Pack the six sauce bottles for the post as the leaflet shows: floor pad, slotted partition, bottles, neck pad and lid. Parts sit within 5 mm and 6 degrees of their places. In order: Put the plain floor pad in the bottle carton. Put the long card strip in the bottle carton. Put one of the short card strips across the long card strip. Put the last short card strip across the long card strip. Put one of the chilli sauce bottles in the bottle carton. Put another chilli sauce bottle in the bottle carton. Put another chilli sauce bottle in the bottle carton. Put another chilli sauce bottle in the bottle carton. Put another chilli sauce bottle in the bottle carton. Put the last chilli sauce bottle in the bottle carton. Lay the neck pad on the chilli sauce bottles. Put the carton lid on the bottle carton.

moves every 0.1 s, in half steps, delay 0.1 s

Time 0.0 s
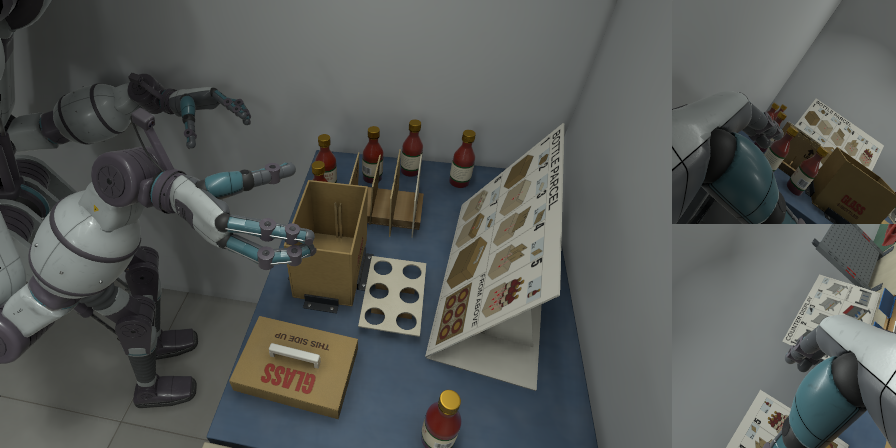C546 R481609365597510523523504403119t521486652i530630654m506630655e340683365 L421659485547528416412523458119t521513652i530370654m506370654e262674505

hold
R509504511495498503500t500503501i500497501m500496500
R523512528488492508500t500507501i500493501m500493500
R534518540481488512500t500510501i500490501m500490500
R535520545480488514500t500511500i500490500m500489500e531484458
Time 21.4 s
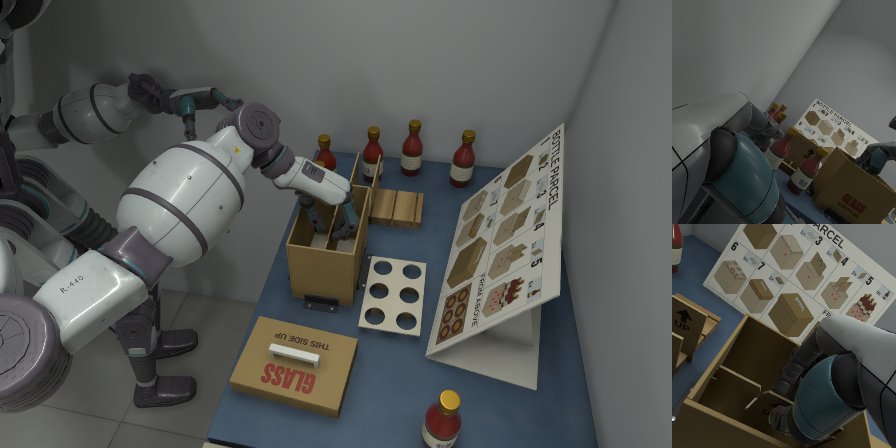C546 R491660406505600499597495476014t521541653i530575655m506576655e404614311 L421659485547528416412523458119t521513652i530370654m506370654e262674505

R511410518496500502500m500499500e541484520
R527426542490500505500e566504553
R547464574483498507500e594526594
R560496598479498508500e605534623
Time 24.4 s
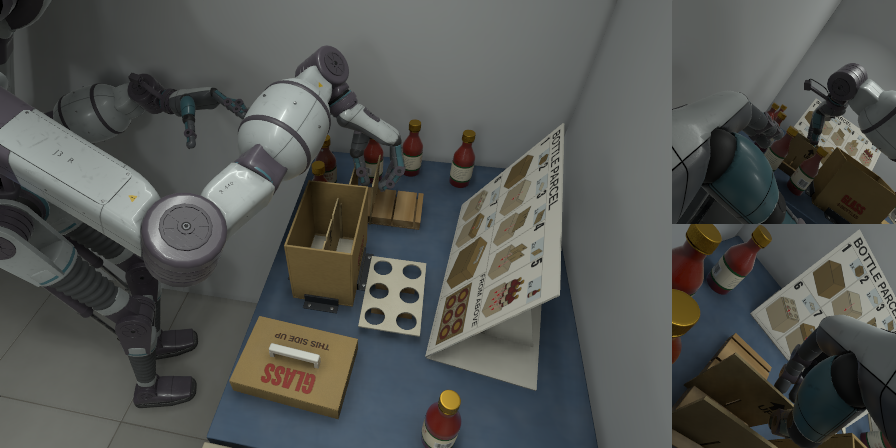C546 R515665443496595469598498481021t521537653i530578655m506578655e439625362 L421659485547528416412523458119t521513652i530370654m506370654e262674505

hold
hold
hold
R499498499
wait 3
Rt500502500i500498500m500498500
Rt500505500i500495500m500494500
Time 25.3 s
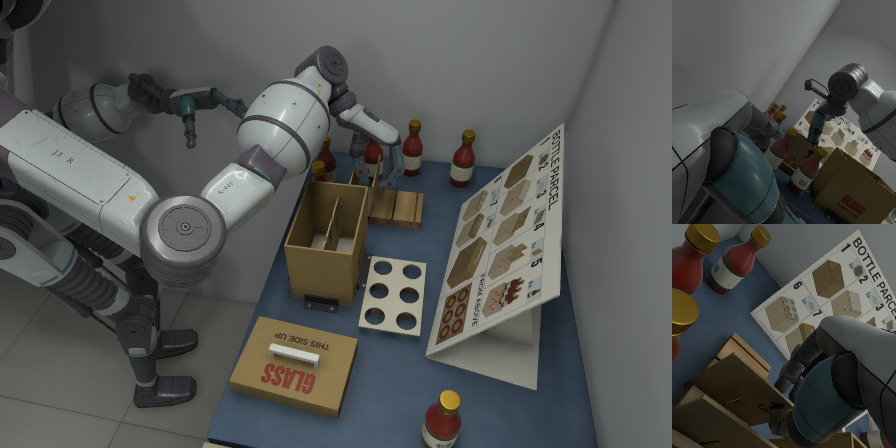C546 R515665443496595469598498481020t521538653i529578655m506578655e439625361 L421659485547528416412523458119t521513652i530370654m506370654e262674505

Ri500495500
Rt500505500i500495500m500494500
Rt500504500i500495500m500494500
Rt500504500i500494500m500494500
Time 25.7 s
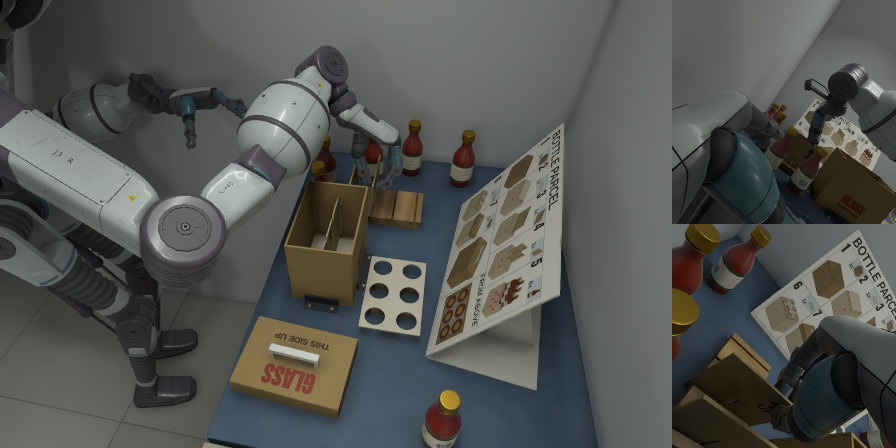C546 R515665443496595469598498481005t521544653i529571655m506569655e439625361 L421659485547528416412523458119t521513652i530370654m506370654e262674505

Rt500504500i500494500m500494500
Rt500504500i500494500m500496499
Rt501503499i500498499m500498499
Rt501508497i500496498m500497498
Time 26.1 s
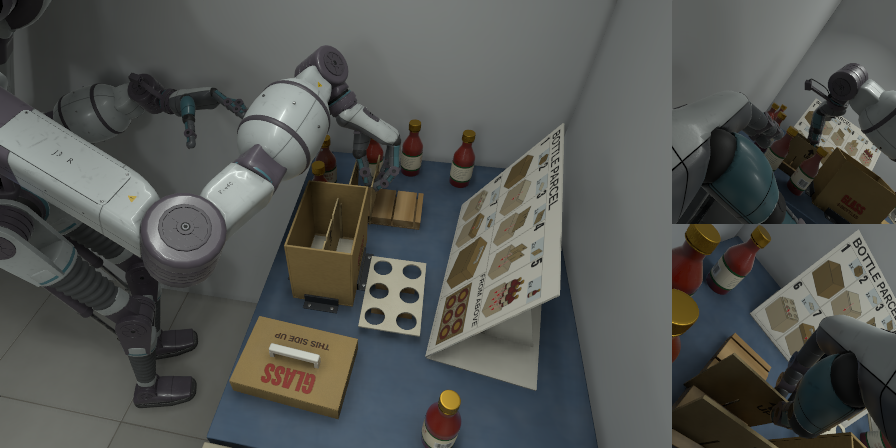C546 R515665443496595469598498481000t521546654i530566655m506566655e439625361 L421659485547528416412523458119t521513652i530370654m506370654e262674505

Rt502513495i500494496m500496497
Rt501513495i500493496m500495497
R500496500t501513496i500492497m501494497e504492498
R500470500e510482498
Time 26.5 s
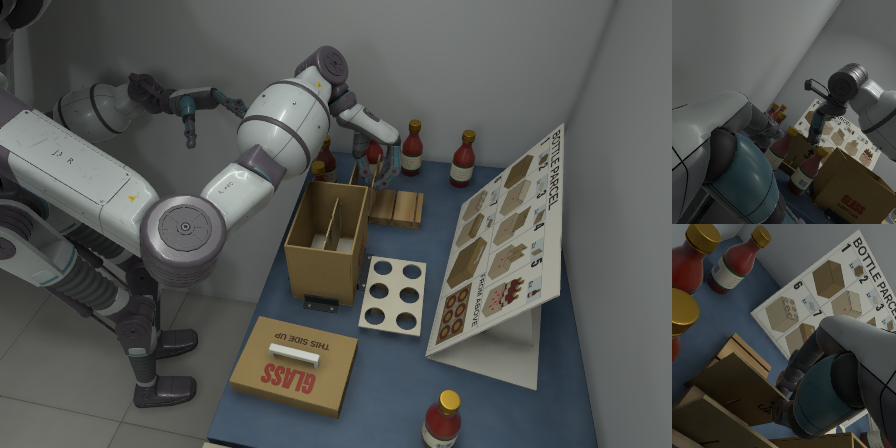C546 R515665443496595469598498481000t521547652i530566654m506566654e440624361 L421659485547528416412523458119t521513652i530370654m506370654e262674505

R500436500e514472496
R500406500500490500500e513460488
R497396497500476500500e511454475
R495392493500466500500e506450460
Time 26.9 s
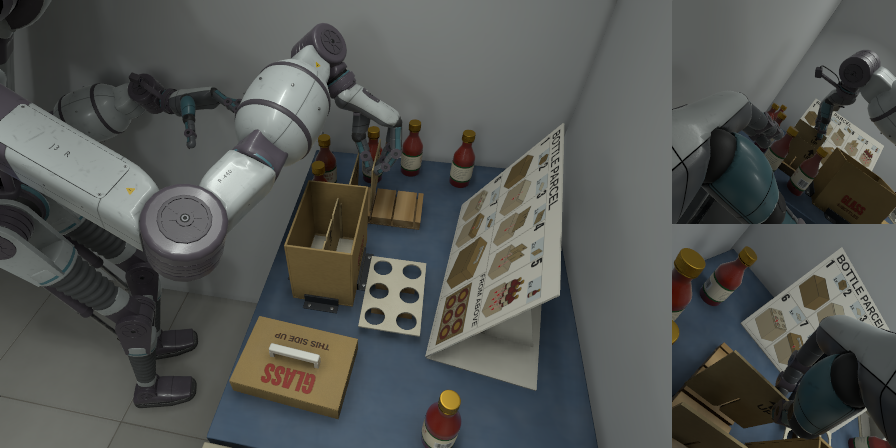C546 R515648443499595468599497489000t521547653i530566654m506566654e442617359 L421659485547528416412523458119t521513652i530370654m506370654e262674505

R492398485501462501500e501450450
R489406477501460501500e491452441
R487416470501460501500e480458435
R482430463501460501500e471462427
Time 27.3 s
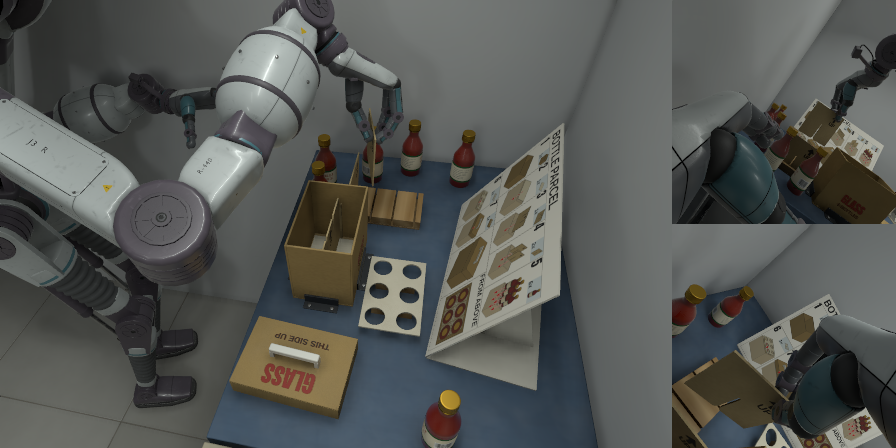C546 R513629439508595469599497517000t522547653i530566654m506566654e441607347 L421659485547528416412523458119t521513652i530370654m506370654e262674505

R479440455503460500500
R477454445503460500500
R475460438503460500500
R472472429501460501500
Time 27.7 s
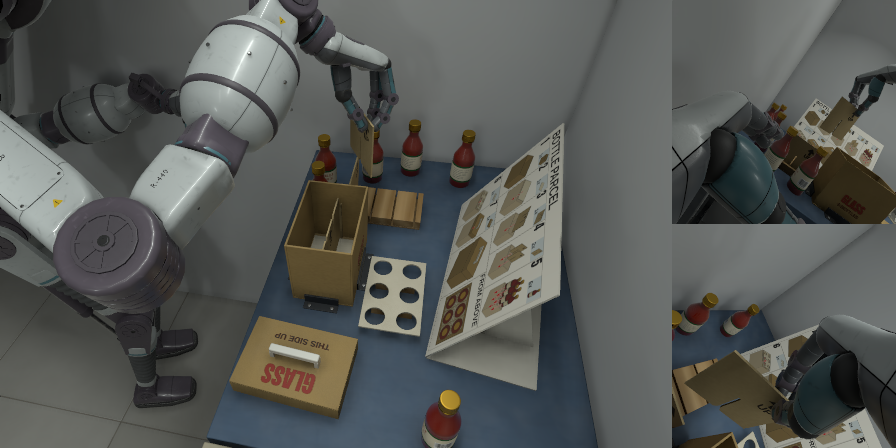C546 R508617427518595474588496547000t522547653i530566654m506566654e432601330 L421659485547528416412523458119t521513652i530370654m506370654e262674505

R468484424501458501500
R465496416501458501500
R463502409501460501500
R462512405501462501500
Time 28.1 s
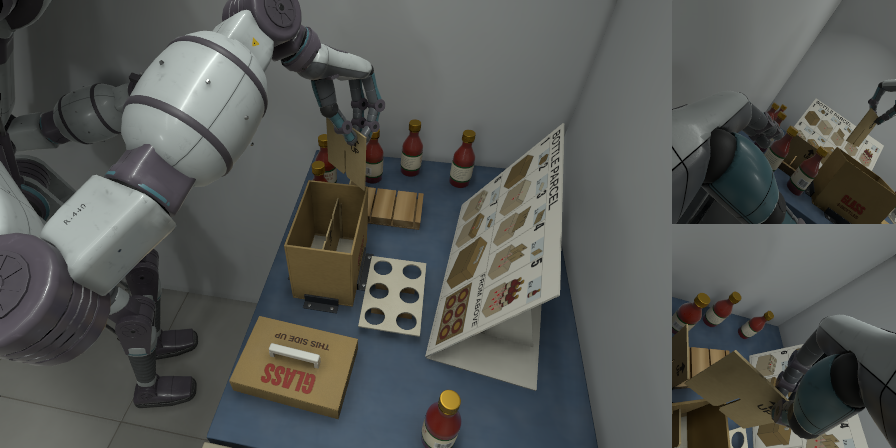C546 R502616413524595479573497568000t522547653i530566654m506566654e414594310 L421659485547528416412523458119t521513652i530370654m506370654e262674505

R462518405503462500500
R467520417503468500500
R475518435501476501500
R486512464
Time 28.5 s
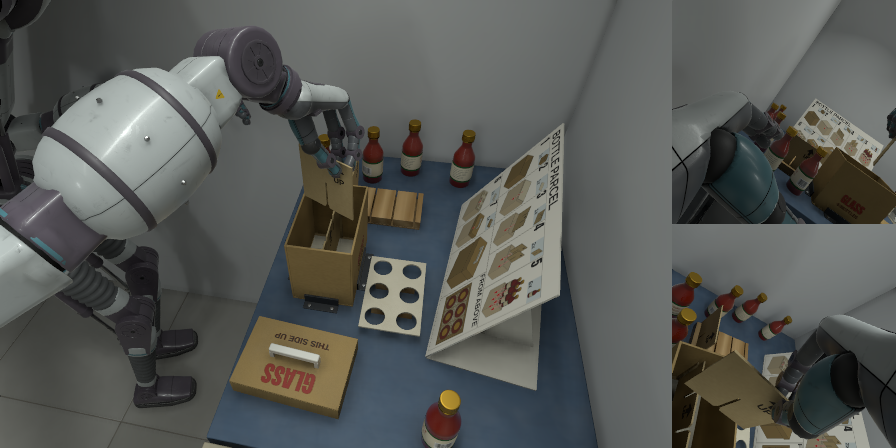C546 R496619396529595486556496583000t522547653i530566654m506566654e394584296 L421659485547528416412523458119t521513652i530370654m506370654e262674505

R498506487501496501500
hold
hold
R504522498501492501500
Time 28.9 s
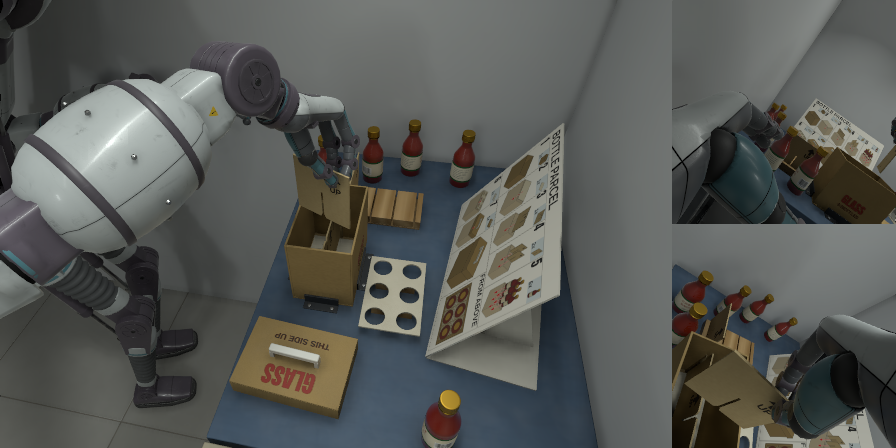C546 R495620395529595487554495584000t522547653i530566654m506566654e392583295 L421659485547528416412523458119t521513652i530370654m506370654e262674505

R507542498501482501500
R507550501501472501500
R506538505501466501500
R503530508500462500500e507506504
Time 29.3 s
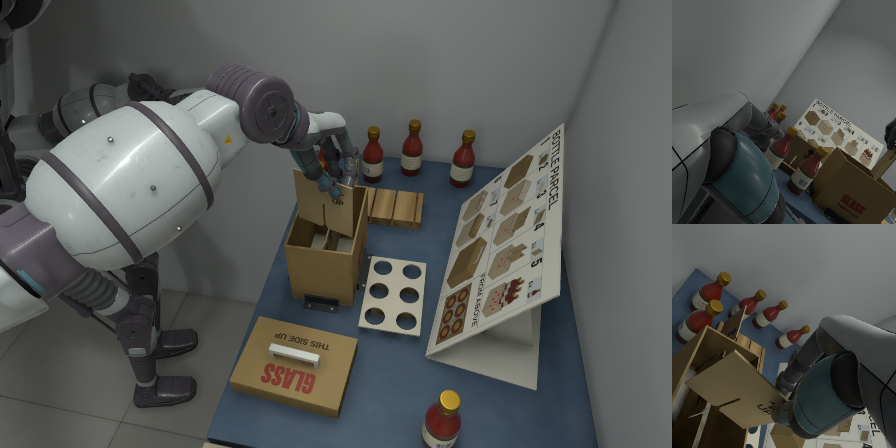C546 R497629395530595493538495592000t522547653i530566654m506566654e392585295 L421659485547528416412523458119t521513652i530370654m506370654e262674505

R502526507500462500500
R502532507500470500500
R502544504501478501500
R501554501500488500500
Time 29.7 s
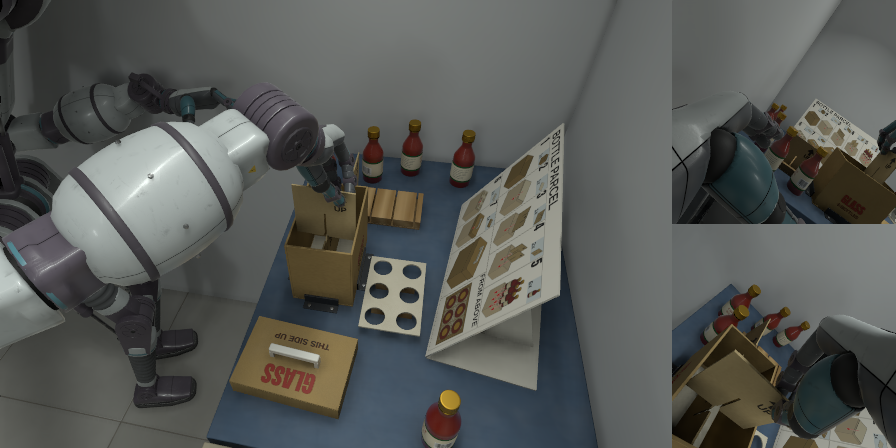C546 R497636397531595500517495598000t522547653i530566654m506566654e394588297 L421659485547528416412523458119t521513652i530370654m506370654e262674505

R503560500
R499576501
R500584500500500500500
R500588500
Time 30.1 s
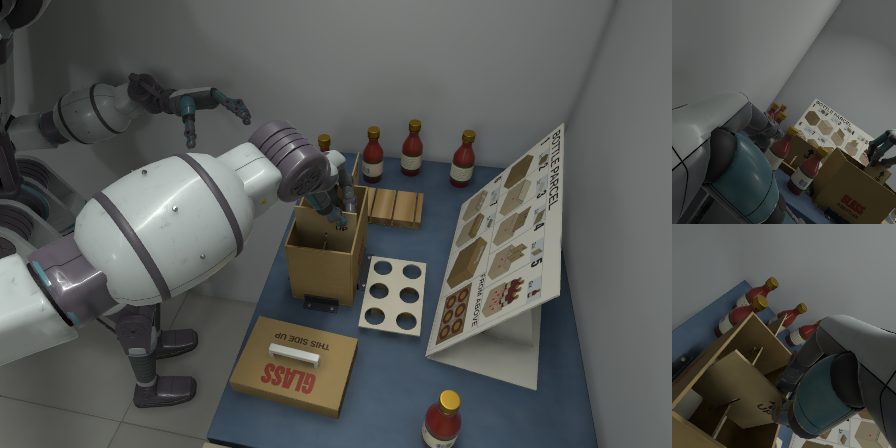C546 R497653397531595500515495599000t522547653i530566654m506566654e394592298 L421659485547528416412523458119t521513652i530370654m506370654e262674505

R500582500
R501564499
R501542499
R500520500
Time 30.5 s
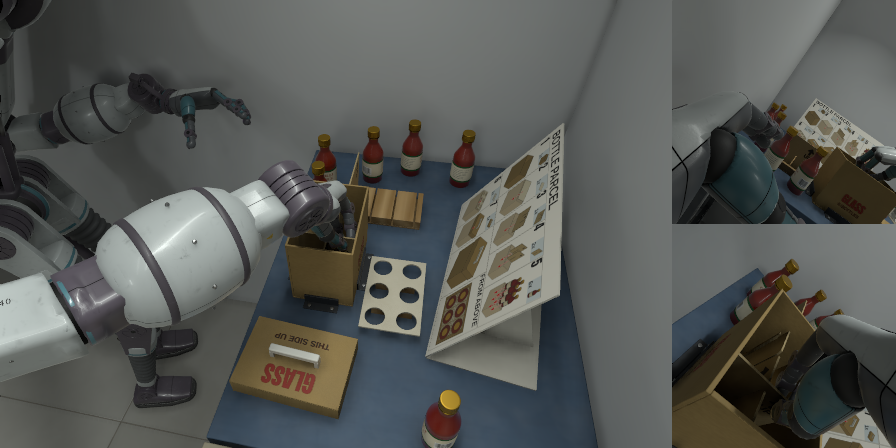C546 R497665397531595500515495599000t522547653i530566654m506566654e394597299 L421659485547528416412523458119t521513652i530370654m506370654e262674505

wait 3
Rt501510497i499494498m500496498
Rt500503499i500498499m500499499
Rt500499500i500501500m500501500
hold
R501502501t500499500i500501500m500501500
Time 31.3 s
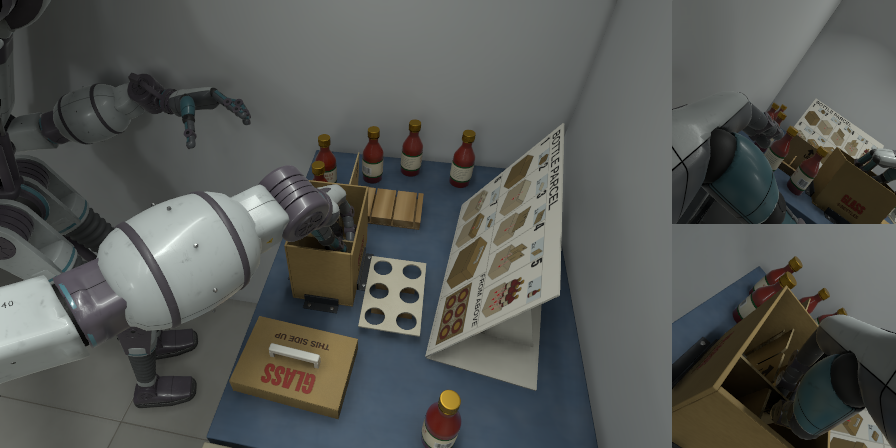C546 R497665397531595500515495599001t522546653i530567654m506567654e394597299 L421659485547528416412523458119t521513652i530370654m506370654e262674505

Rt500499500i500501500m500501500
Rt500497500i500503500m500503500
Rt500495500i500506500m500507500
Rt500496500
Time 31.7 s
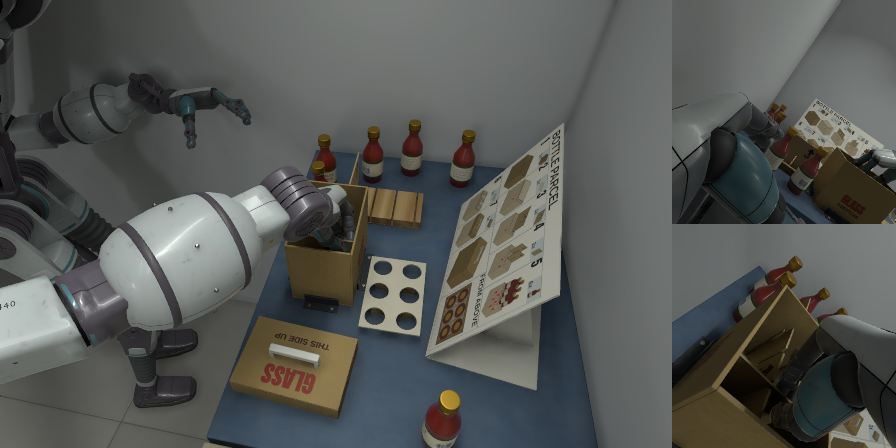C546 R497665397531595500515495599007t521543653i530570654m506570654e394597299 L421659485547528416412523458119t521513652i530370654m506370654e262674505

Rt500498500
R500496500t500501500
R500470500t500501500i500501500e501484496
R500440500e502474494
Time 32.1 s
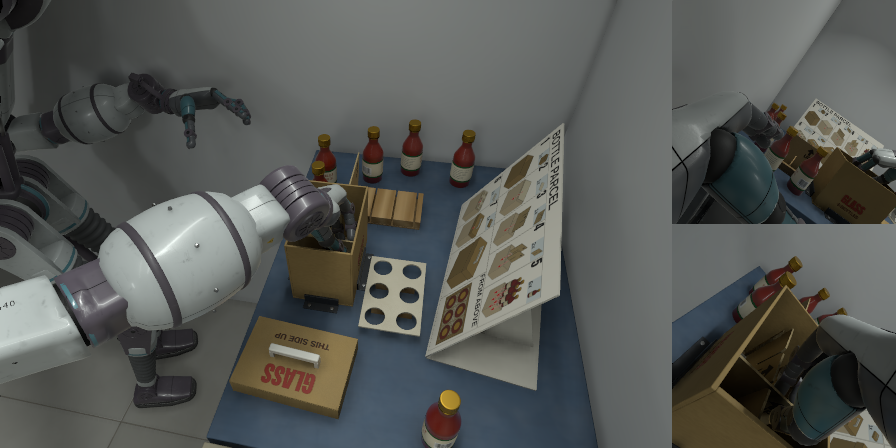C546 R497661397531595500515495599012t521542653i530574654m506574654e394596298 L421659485547528416412523458119t521513652i530370654m506370654e262674505

R500414506500504500500
R499410513499510501500
R503432527499522501500
R507464538499532501500
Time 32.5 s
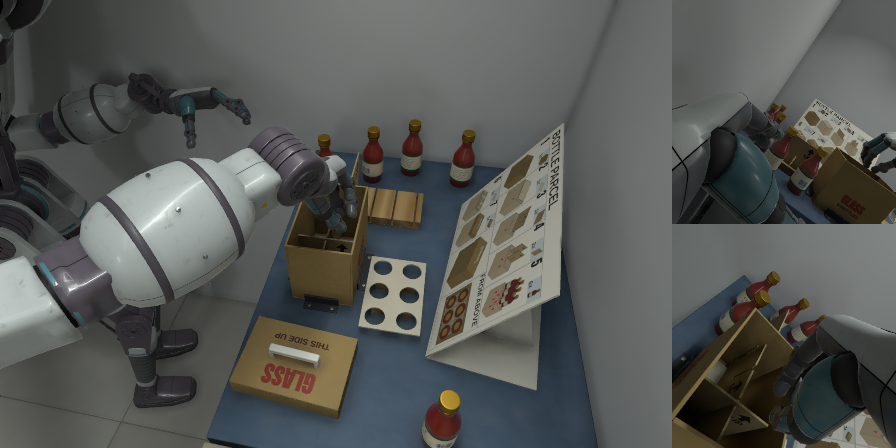C546 R497646400531595497523496597012t521542653i530574654m506574654e395592298 L421659485547528416412523458119t521513652i530370654m506370654e262674505

R506486545499538501500
R507490546500538500500
R504494546499538499500
R504496546499538499500
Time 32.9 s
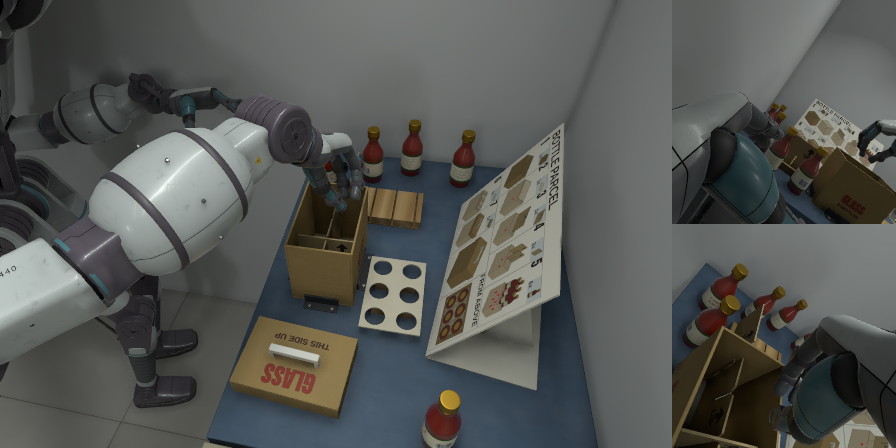C546 R498644408528595489548497588012t521542653i530574654m506574654e401596302 L421659485547528416412523458119t521513652i530370654m506370654e262674505

R506496545499538499500
R507498544499538499500
R506500545499538499500e547534544
R506500545499538499500e548534551
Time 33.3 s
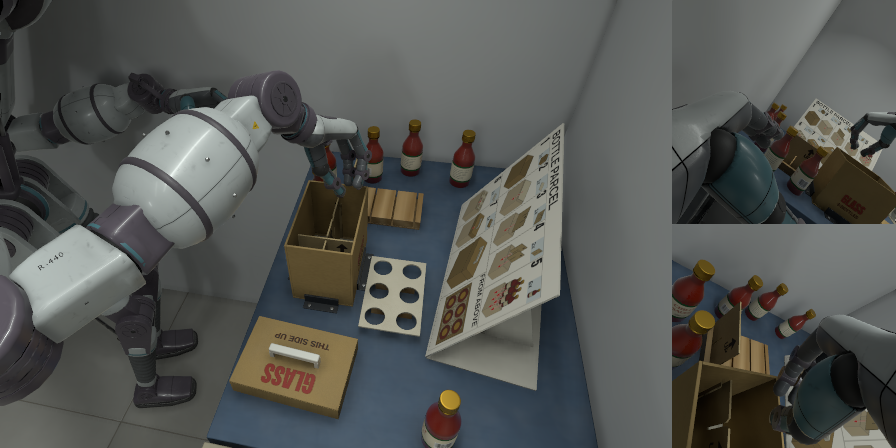C546 R499643417524595481570497572012t521542653i530574654m506574654e410603310 L421659485547528416412523458119t521513652i530370654m506370654e262674505

R506502545499538499500e550536555
R504504544497538500500
R505508542499538501500
R505506542497538500500
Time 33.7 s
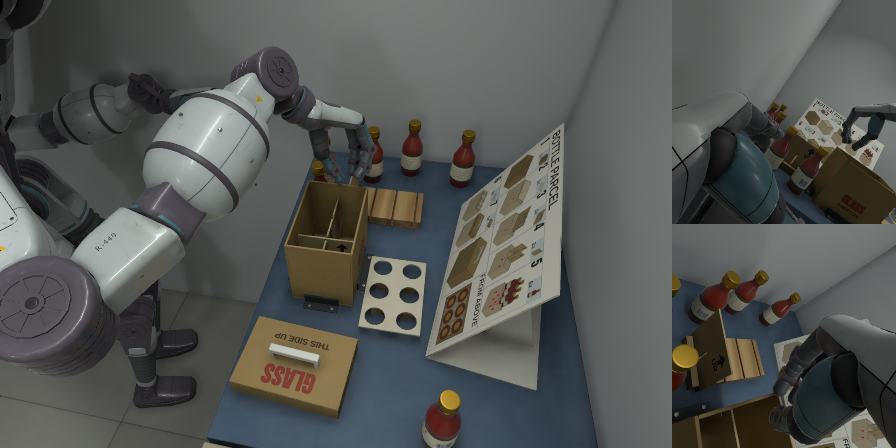C546 R500643426517595476587497550012t521542653i530574654m506574654e420611322 L421659485547528416412523458119t521513652i530370654m506370654e262674505

R505510542497538500500
R505512542497538500500
R507512541497540500500
R505516539497538500500
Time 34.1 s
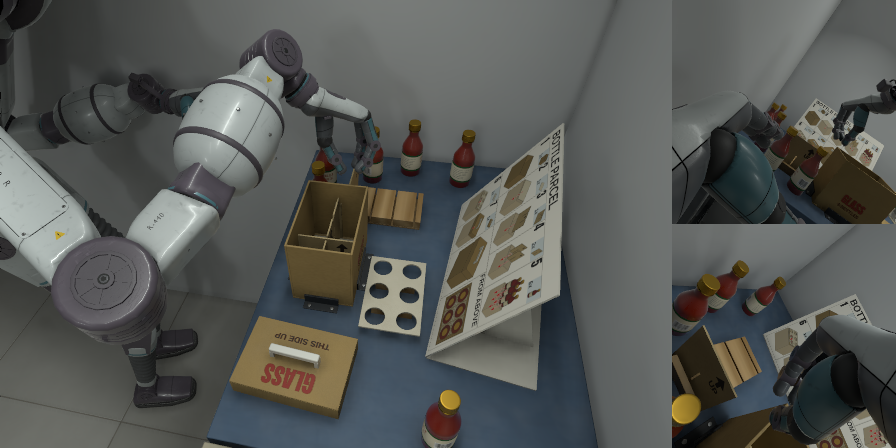C546 R501645434509595472597498524012t521542653i530574654m506574654e429618337 L421659485547528416412523458119t521513652i530370654m506370654e262674505

R505520539496538502500
R505522537496538502500
R505524537497536500500e530520575
R503524532497534500500
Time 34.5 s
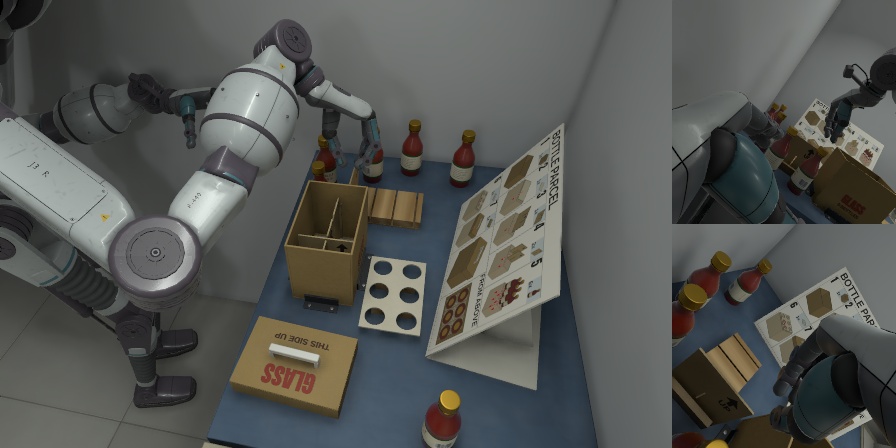C546 R502650442500595470600498494012t521542653i530574654m506574654e436623352 L421659485547528416412523458119t521513652i530370654m506370654e262674505

R503522527497528500500
R501520520497522500500
R501512511499512501500
hold
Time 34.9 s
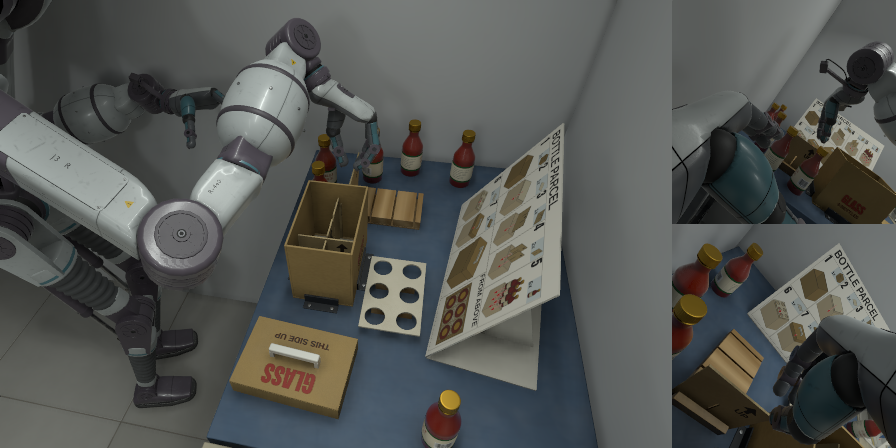C546 R502653446495595469598499481012t521542653i530574654m506574654e438627362 L421659485547528416412523458119t521513652i530370654m506370654e262674505

hold
hold
R501520499t500497500i500502500m499502500
R501538499499500499500t500496500i500504500m499504500
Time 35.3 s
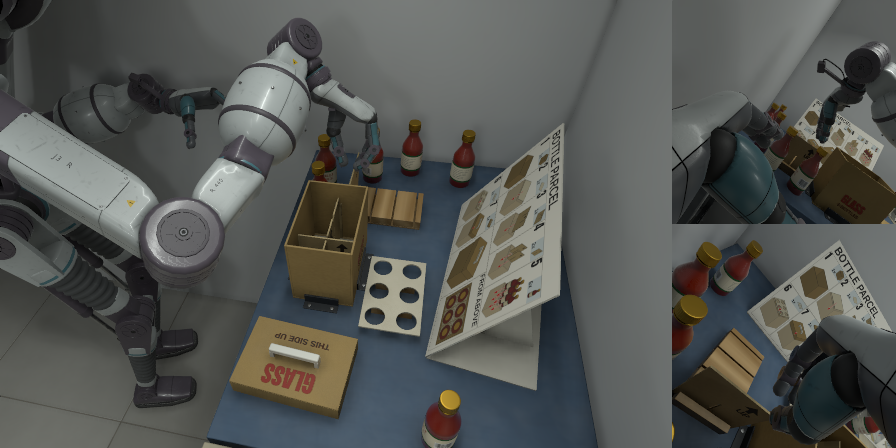C546 R502653446495595469598499481013t521541653i530575654m506575654e438627362 L421659485547528416412523458119t521513652i530370654m506370654e262674505

R500548500
R500542500m500502500
R500536500
R500532500e494506495
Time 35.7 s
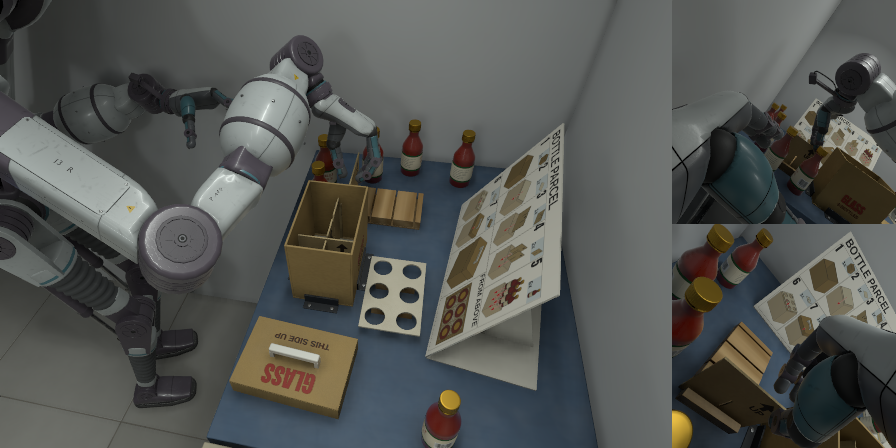C546 R503662445496595468598498481020t521538653i530578654m506578654e436631362 L421659485547528416412523458119t521513652i530370654m506370654e262674505

R500518500
hold
R500500500
hold
Rt500501500i500499500m500498500
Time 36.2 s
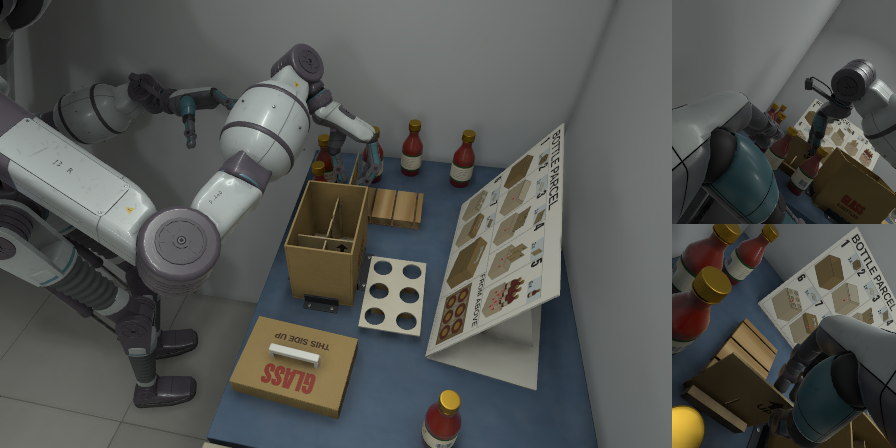C546 R503665445496595469598498481020t521538653i530578654m506578654e436631361 L421659485547528416412523458119t521513652i530370654m506370654e262674505

Rt500504500i500496500m500495500
hold
Rt500504500i500496500m500495500
Rt500503500i500496500m500495500
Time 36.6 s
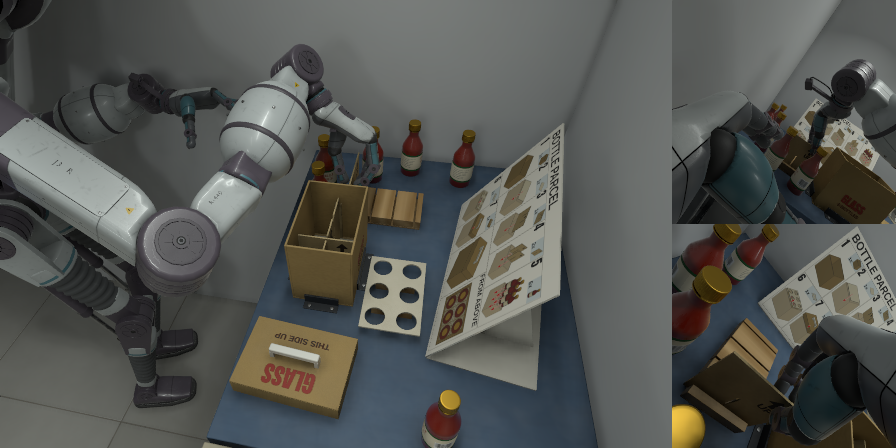C546 R503665445496595469598498481012t521542653i530574654m506573655e436631361 L421659485547528416412523458119t521513652i530370654m506370654e262674505

Rt500503500i500496500m500495500
Rt500503500i500496500m500495500
Rt500504500i500495500m500495500
Rt500504500i500495500m500496500
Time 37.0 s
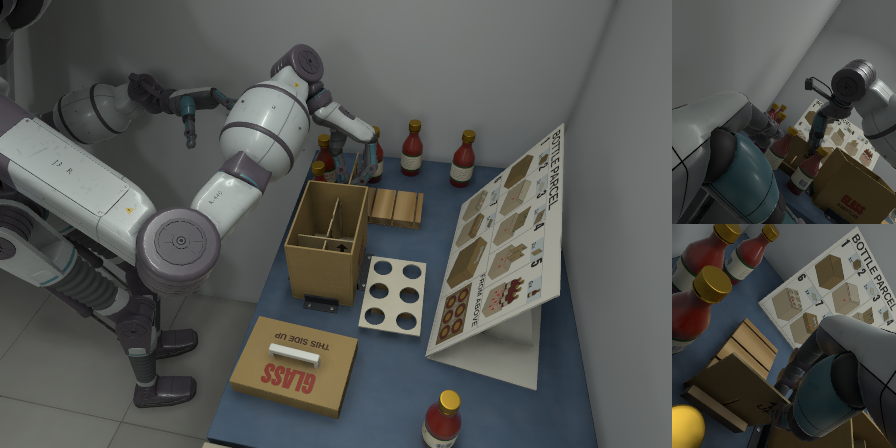C546 R503665445496595469598498481003t522545653i530569655m506567655e436631361 L421659485547528416412523458119t521513652i530370654m506370654e262674505

Rt500499500i500495500m500499500
Rt500503499i500499499m500498499
Rt501509497i499497498m501496498
Rt501515495i499495497m501495497
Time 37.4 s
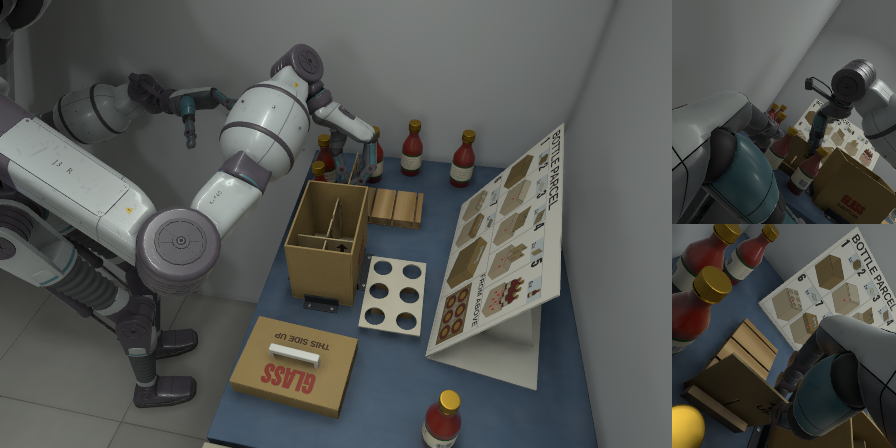C546 R503665445496595469598498481000t522546653i530566654m506566655e436631361 L421659485547528416412523458119t521513652i530370654m506370654e262674505

Ri499494497
R500494500i500493497m500494497
R500470500
R500438500500498500500i500494498
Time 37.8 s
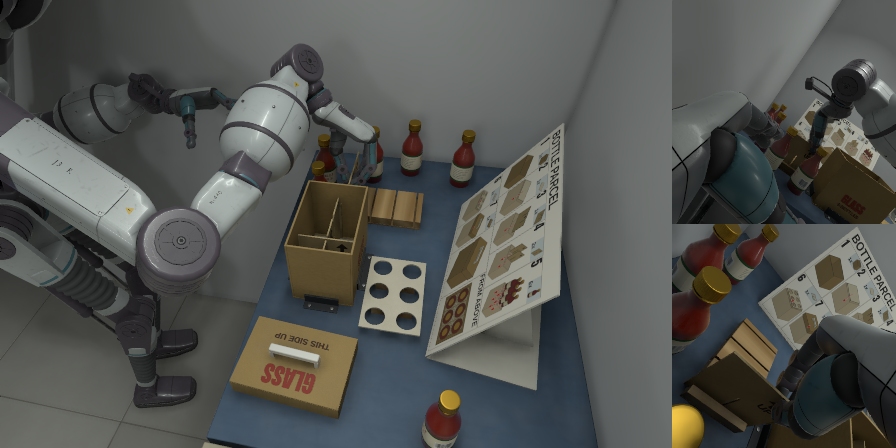C546 R503663445496595469598498481000t521547652i530566653m506566654e436630361 L421659485547528416412523458119t521513652i530370654m506370654e262674505

R498410496500488500500
R496398489500478500500e514450469
R496394480500468500500e510444453
R497394476501462501500e504444445
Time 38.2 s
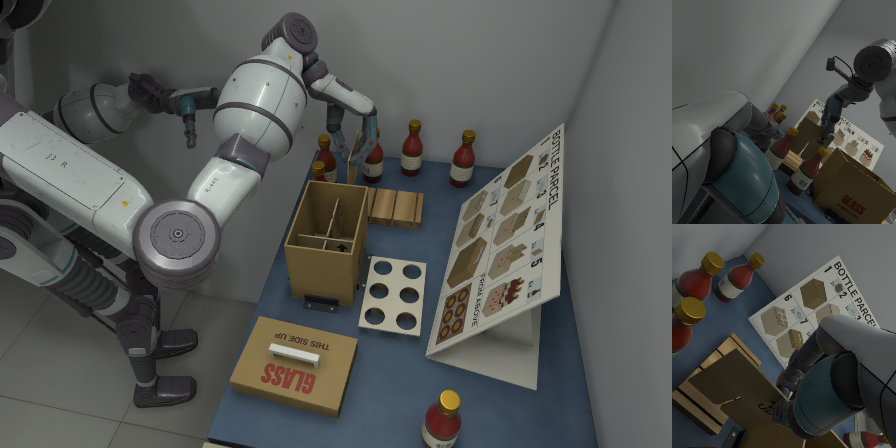C546 R502643443501595468600497495000t522548652i530567654m506565654e439621356 L421659485547528416412523458119t521513652i530370654m506370654e262674505

R494402473501460501500e496450441
R495404472503460500500e491450441
R495416469503460500500e485454439
R495426466501460501500e478458438
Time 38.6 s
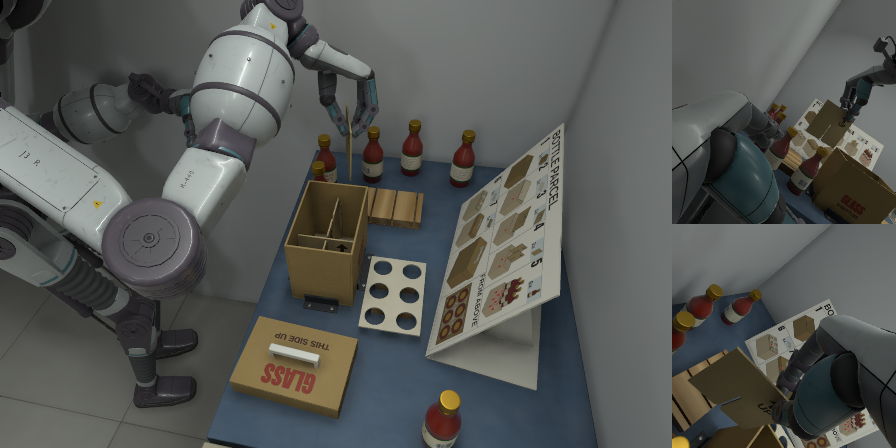C546 R502624438510595470597497524000t522548652i530567654m506565654e437611344 L421659485547528416412523458119t521513652i530370654m506370654e262674505

R493436462501460501500e472462435
R493444459503460500500
R494464455503460500500
R496474451501460501500
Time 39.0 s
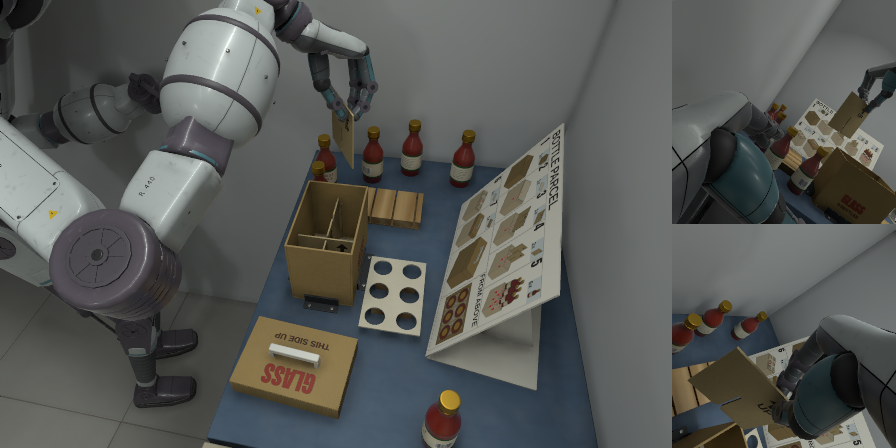C546 R501612430519595475586497550000t522548652i530567654m506565654e431604330 L421659485547528416412523458119t521513652i530370654m506370654e262674505

R494490447501458501500
R494504444503458500500
R493524438503460500500
R493538435503464500500
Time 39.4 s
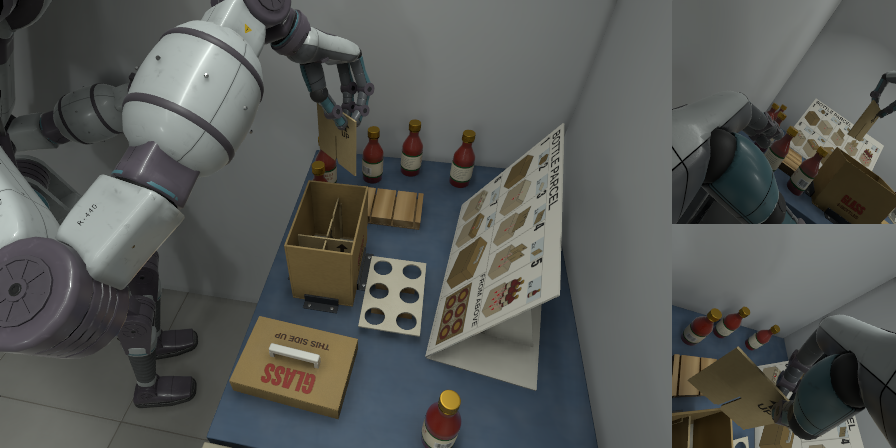C546 R500612419526595481568496573000t522548652i530567654m506565654e418600315 L421659485547528416412523458119t521513652i530370654m506370654e262674505

R495548439501470501500
R497544452501476501500
R498528475501486501500
R501510490
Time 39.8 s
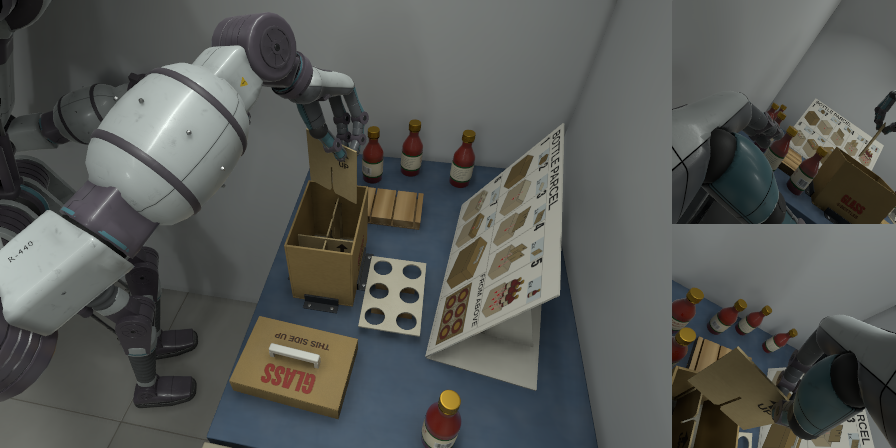C546 R499620410528595487554496584000t522548652i530567654m506565654e406597306 L421659485547528416412523458119t521513652i530370654m506370654e262674505

hold
hold
R500520497501486501500
R500540497503472500500
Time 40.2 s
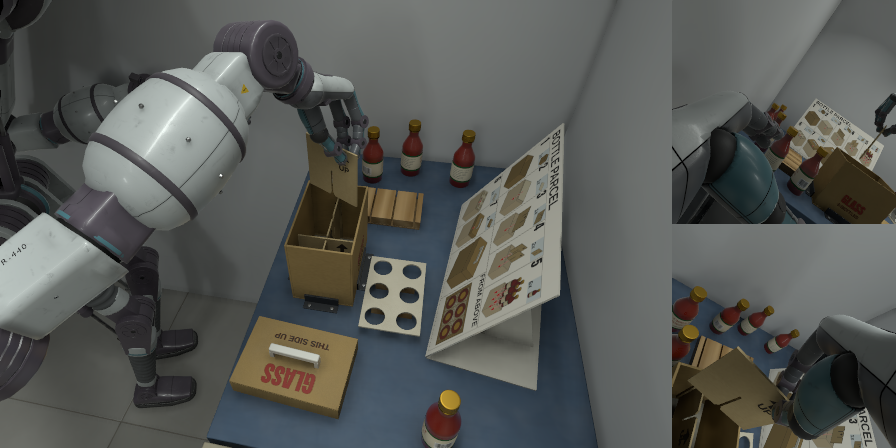C546 R499622410528595488551496586000t522548652i530567654m506565654e405597305 L421659485547528416412523458119t521513652i530370654m506370654e262674505

R501546499503464500500
R503538503501462499500
R503530508500460500500e504506504
R503528508499462501500
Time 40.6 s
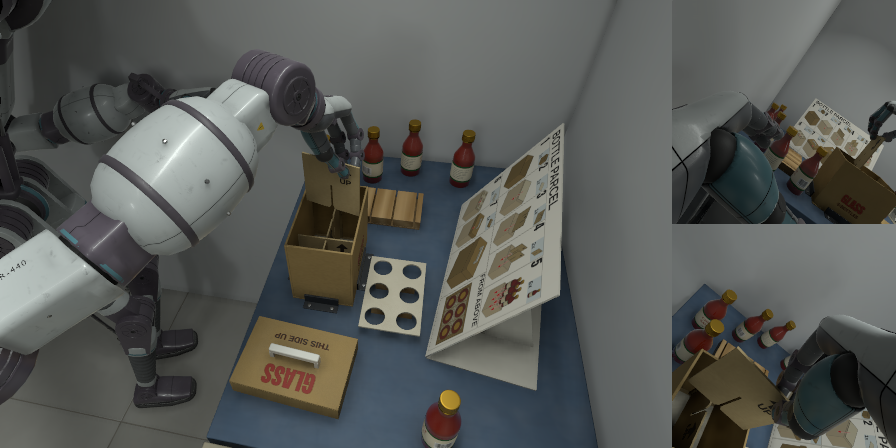C546 R499630410531595496527495596000t522548652i530567654m506565654e404599304 L421659485547528416412523458119t521513652i530370654m506370654e262674505

R503532508500468500500
R503540505501476501500
R501552501
R500562500499496501500
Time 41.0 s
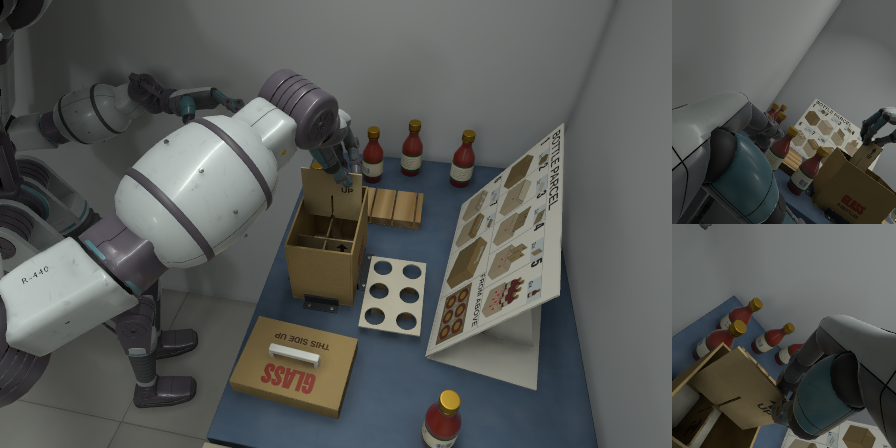C546 R500638412531595502509495599000t522548652i530567654m506565654e405602306 L421659485547528416412523458119t521513652i530370654m506370654e262674505

R500576500
R501586501
R501588499
R501582499
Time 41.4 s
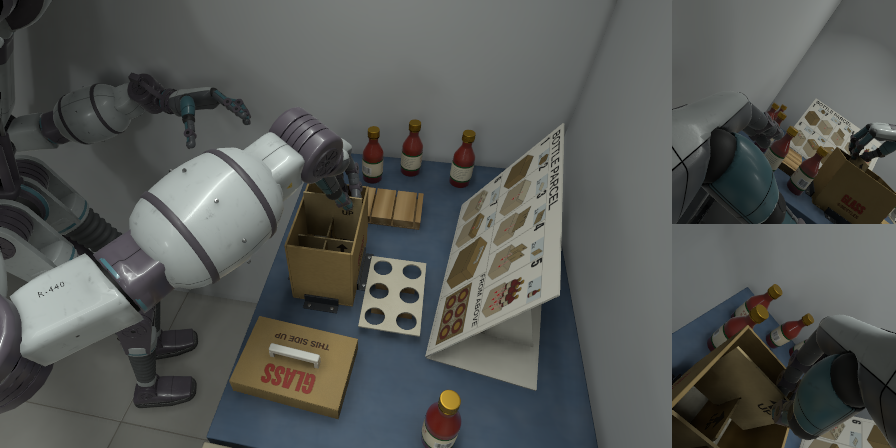C546 R500655412530595501509496599000t522548652i530567654m506565654e403608307 L421659485547528416412523458119t521513652i530370654m506370654e262674505

R500564500
R500544500
R500522500
hold
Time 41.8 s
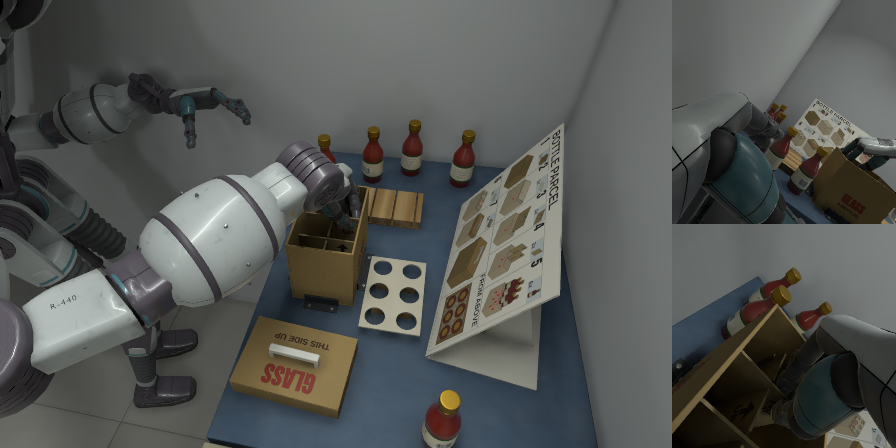C546 R500665412531595502509495599000t522548652i530567654m506565654e402611308 L421659485547528416412523458119t521513652i530370654m506370654e262674505

hold
hold
R503502500t500509497i500494498m500497498
Rt500503499i500498499m500499499e501494499
Rt500499500i500501500m500501500
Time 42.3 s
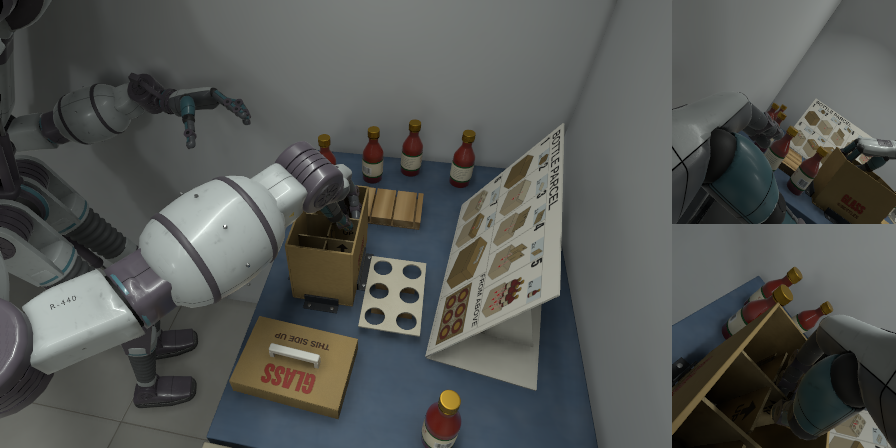C546 R500665412531595502509495599000t522547652i530567654m505565654e402611308 L421659485547528416412523458119t521513652i530370654m506370654e262674505

hold
Rt500499500i500501500m500501500
Rt500499500i500501500m500501500
Rt500497500i500503500m500503500
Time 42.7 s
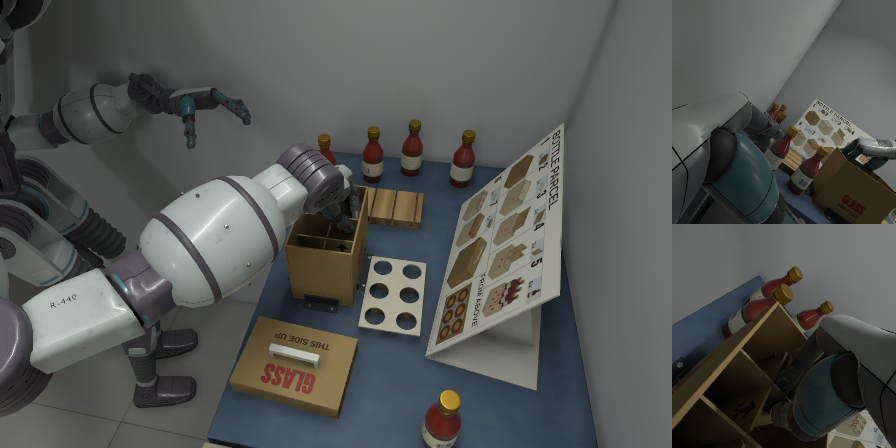C546 R500665412531595501509496599002t522545653i530569654m505567654e402610308 L421659485547528416412523458119t521513652i530370654m506370654e262674505

Rt500496500i500504500m500504500
Rt500497500m500504500
Rt500499500m500504500
R500494500t500501500
